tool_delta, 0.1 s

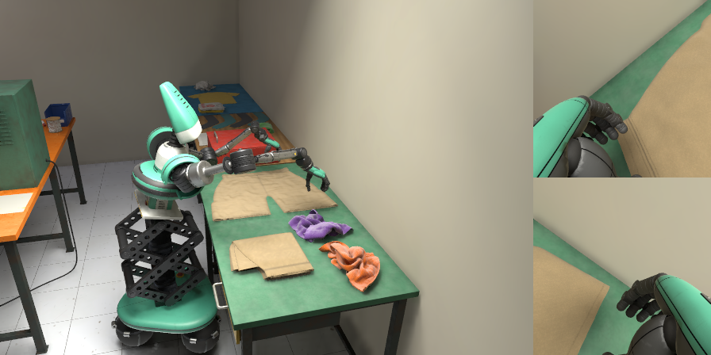R 249 920 1804, -1 100 0, 97 1 23, 52, tips 15 13 124, 21 80 125, 4 80 125, -12 81 122, -27 83 109. L 48 937 2199, -1 100 0, -97 -1 -23, 52, tips 15 -13 124, 21 -80 125, 4 -80 125, -12 -81 122, -27 -83 109. Base. Camera 1841, 0 43 90, 100 -1 0

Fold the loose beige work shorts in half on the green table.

R500500500500500500501t500500500i500501500m500500500r500500500 L500500500500500500499t500500500i500500499m500500500r500500500 B507503500
